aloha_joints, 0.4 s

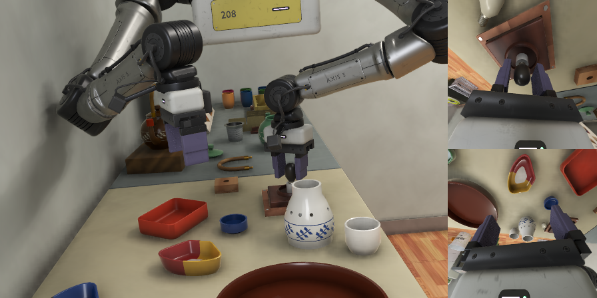R joints 43 25 -43 101 49 -113 119, 514 -154 210, 1 2 -100, -94 -35 -1, 94. L joints 68 18 -119 122 52 -74 -98, 265 37 72, 0 0 -100, -54 -84 0, 40. Torso joints 429. Base. Camera 1337 -61 424, -97 -4 -26, -1 99 -10
[1.182, 0.321, -2.074, 2.127, 0.899, -1.289, -1.704, 0.42, 0.749, 0.430, -0.746, 1.762, 0.860, -1.979, 2.072, 1.00, 0.429, 0.000, 0.000, 0.000]

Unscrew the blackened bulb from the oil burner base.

[1.182, 0.322, -2.074, 2.128, 0.899, -1.289, -1.704, 0.23, 0.749, 0.430, -0.746, 1.762, 0.860, -1.979, 2.071, 1.00, 0.429, 0.000, 0.000, 0.000]
